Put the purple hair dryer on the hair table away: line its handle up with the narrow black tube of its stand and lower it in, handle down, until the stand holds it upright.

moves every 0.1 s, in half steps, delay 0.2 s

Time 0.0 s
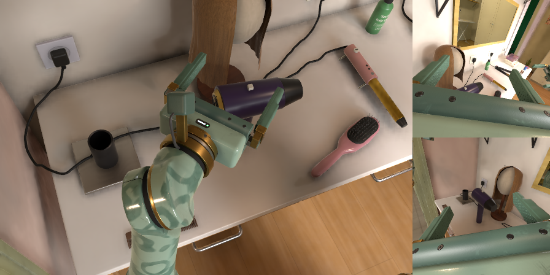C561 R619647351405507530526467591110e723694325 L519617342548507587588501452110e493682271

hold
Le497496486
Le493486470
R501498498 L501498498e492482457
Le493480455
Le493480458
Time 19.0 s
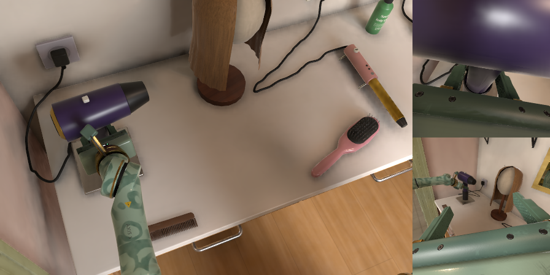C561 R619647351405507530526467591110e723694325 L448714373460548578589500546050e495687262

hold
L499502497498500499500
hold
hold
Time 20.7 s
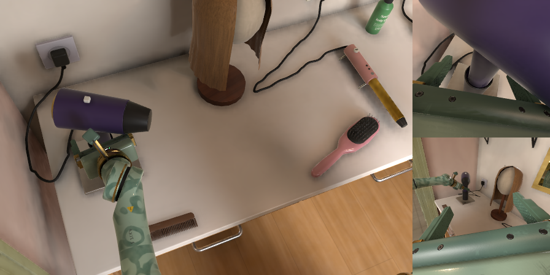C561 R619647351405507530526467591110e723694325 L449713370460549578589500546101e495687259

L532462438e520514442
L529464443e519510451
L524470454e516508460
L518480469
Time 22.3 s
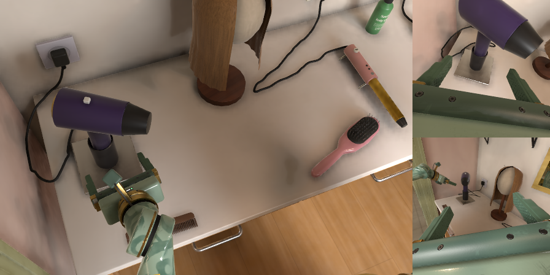C561 R619647351405507530526467591110e723694325 L465694339459548578589500546101e505691232

hold
hold
hold
hold
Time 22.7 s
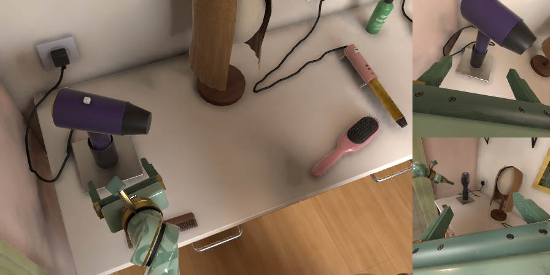C561 R619647351405507530526467591110e723694325 L466692336460549577589500546101e507691228

hold
hold
hold
hold
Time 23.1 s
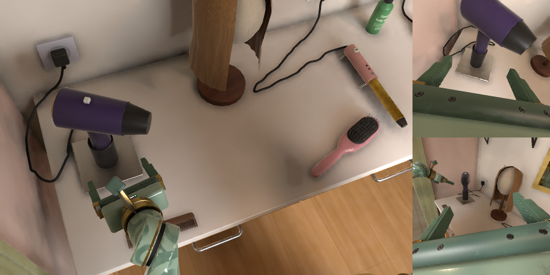C561 R619647351405507530526467591110e723694325 L466692336460549577589500546101e507691229

hold
hold
hold
hold
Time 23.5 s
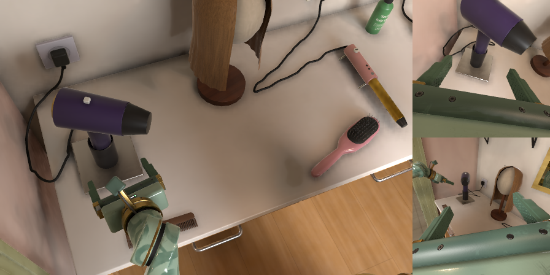C561 R619647351405507530526467591110e723694325 L466692336460549577589500546101e507691229

done
